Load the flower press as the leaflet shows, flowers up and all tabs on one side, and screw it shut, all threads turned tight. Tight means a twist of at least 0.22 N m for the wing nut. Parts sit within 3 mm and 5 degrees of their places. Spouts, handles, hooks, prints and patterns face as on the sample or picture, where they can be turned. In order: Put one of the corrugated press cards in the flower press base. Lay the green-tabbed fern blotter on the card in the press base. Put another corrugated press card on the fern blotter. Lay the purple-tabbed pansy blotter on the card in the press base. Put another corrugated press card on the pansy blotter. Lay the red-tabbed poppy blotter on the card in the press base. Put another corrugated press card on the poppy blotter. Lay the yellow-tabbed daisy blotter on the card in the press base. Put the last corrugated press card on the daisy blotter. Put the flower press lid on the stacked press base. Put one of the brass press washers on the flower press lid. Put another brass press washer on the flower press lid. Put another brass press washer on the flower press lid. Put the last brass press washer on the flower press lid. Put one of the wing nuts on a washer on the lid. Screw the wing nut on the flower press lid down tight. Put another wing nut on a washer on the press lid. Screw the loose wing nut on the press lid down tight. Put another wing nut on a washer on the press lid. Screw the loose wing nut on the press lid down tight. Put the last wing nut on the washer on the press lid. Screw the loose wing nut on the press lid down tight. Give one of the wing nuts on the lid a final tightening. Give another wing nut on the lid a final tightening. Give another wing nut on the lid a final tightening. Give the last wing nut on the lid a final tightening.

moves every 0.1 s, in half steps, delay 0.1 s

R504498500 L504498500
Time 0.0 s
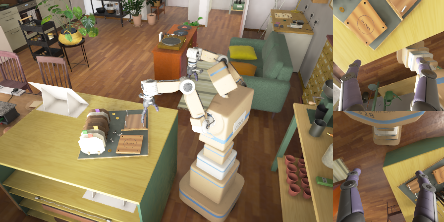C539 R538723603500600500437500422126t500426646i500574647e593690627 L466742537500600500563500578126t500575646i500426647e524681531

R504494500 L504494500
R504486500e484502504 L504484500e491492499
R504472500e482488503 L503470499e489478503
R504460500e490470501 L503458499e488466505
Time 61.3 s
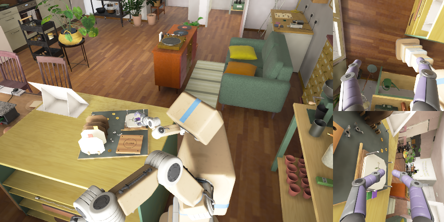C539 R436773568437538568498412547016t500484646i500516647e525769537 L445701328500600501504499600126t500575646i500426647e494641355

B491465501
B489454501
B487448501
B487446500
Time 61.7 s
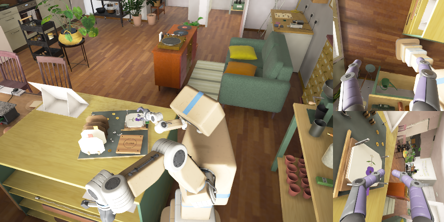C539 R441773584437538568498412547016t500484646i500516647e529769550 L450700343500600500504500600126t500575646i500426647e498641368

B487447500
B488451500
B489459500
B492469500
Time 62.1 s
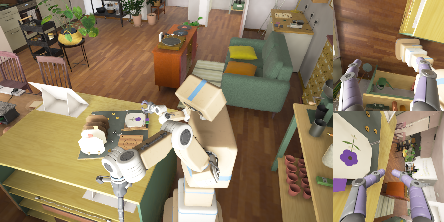C539 R446774605437538568498412547016t500484646i500516647e535769571 L456700365500600500504500600126t500575646i500426647e504641389

B495481500
hold
hold
hold
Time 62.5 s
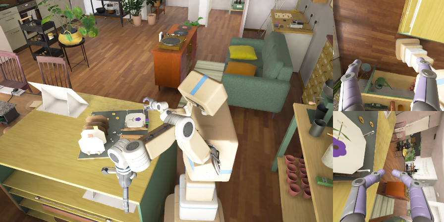C539 R448773611437538568498412547016t500484646i500516647e537769579 L458700371500600500504500600126t500575646i500426647e506641397

hold
hold
hold
hold
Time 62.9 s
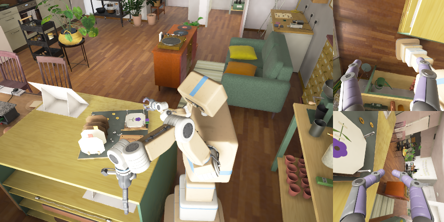C539 R449773611437538568498412547016t500484646i500516647e537769579 L458700371500600500504500600126t500575646i500426647e507641398

hold
R482484483510492499500t500501500e492510482
R459470467519482499500e486518464
R438458452529474498500e480522451
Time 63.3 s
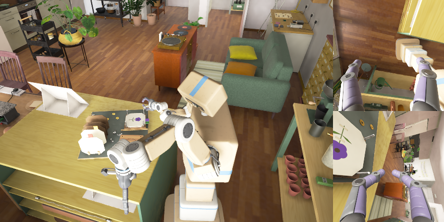C539 R446772609435535567495410543015t500484646i500516647e537770578 L458700370500600500504500600126t500575646i500426647e507641397

R427450443534468497500e477512464
R422446436538466499500
R418446434540464498500
R419450432541462496500
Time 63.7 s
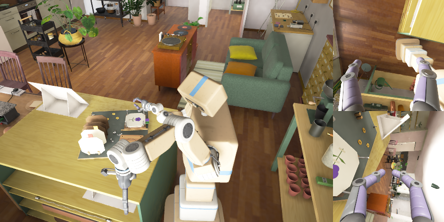C539 R432763599424523560488403522015t500485646i500516647e532772571 L458700370500600500504500600126t500575646i500426647e507641398

R420452430541460496500
R422454427542460495500
R426458424545460494500
R427464418548458493500
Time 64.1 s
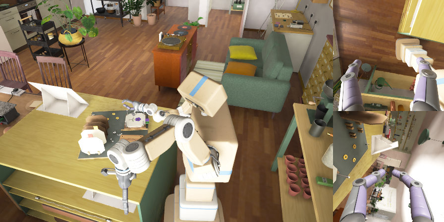C539 R413752582409510541483403485015t500485646i500516647e525769575 L458700370500600500504500600126t500575646i500426647e507641398

R431472416549458492500
R437482417550458490500
R444492421551458488500
R453502433550460485500
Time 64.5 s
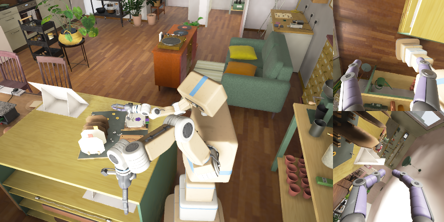C539 R398748565402505517487415449015t500485646i500516647e516763580 L458700370500600500504500600126t500575646i500426647e507641398

R459510443552460482500
R466524459553462477500
R476536474552466475500
R485544494551470472500
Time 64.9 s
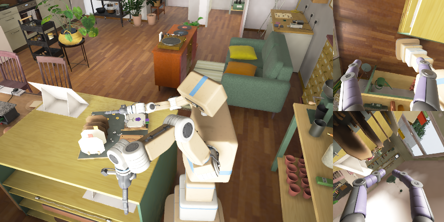C539 R390751553401516495495441420015t500485646i500516647e509754585 L458700370500600500504500600126t500575646i500426647e507641398

R495548513551472468500
R504550537549476464500
R512552555548480461500
R515558574548484458500
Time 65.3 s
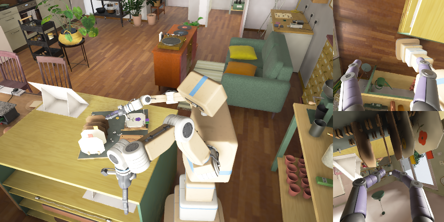C539 R389762557410541487502473404015t500485646i500516647e504745590 L458700370500600500504500600126t500575646i500426647e507641398

R512560579542488460500
R496554558530492469500
R481542528517496482500
R484524507
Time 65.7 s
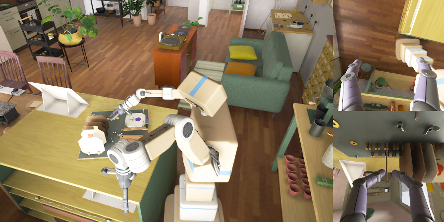C539 R389775570423563494506498400015t500485646i500516647e498736591 L458700371500600500504500600126t500575646i500426647e507641398

R495506501504500498500
hold
hold
hold
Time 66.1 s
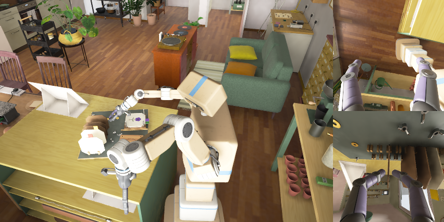C539 R387777571424565495506500400015t500485646i500516647e495735589 L458700370500600500504500600126t500575646i500426647e507641398

hold
R488510497
R473522495
R468528495
R473522495
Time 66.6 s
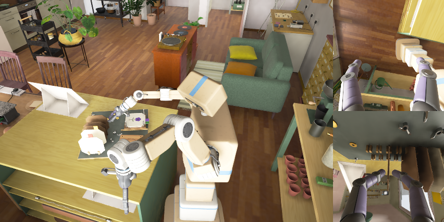C539 R384780571424565495506500400015t500485646i500516647e493735586 L458700370500600500504500600126t500575646i500426647e507641398

R485510498
hold
R504496500
hold
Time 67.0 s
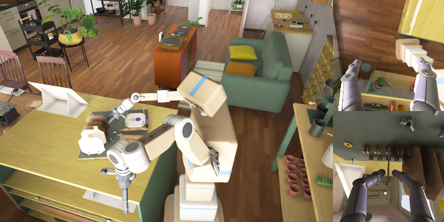C539 R380783571424565495506500400015t500485646i500516647e490735581 L458700370500600500504500600126t500575646i500426647e507641398

Rt500506500i500495500
hold
Rt500506500i500495500
Rt500506500i500495500
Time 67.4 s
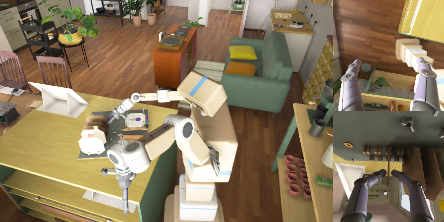C539 R380783571424565495506500400008t500489646i500513647e490735582 L458700370500600500504500600126t500575646i500426647e507641398

Rt500505500i500495500
Rt500501500i500499500
Rt500510494i500484492
Rt500520488i500470482
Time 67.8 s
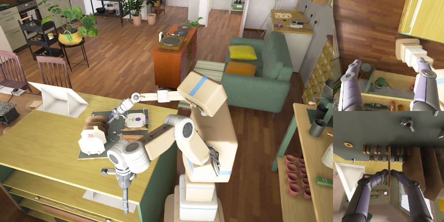C539 R380783571424565495506500400001t500493647i500510648e490735582 L458700370500600500504500600126t500575646i500426647e507641398

Rt500527482i500461472
Ri500463473
Ri500463474
Rt500525484
R503492499
R503468499
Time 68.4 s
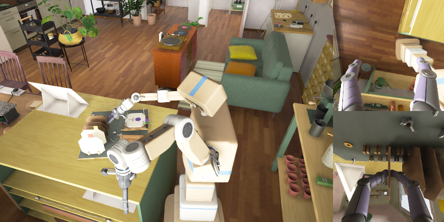C539 R380783571424565495506500400000t500495645i500508646e490735582 L458700370500600500504500600126t500575646i500426647e507641398

R505440499
R519418499
R534406501497500501500
R560412508492502498500
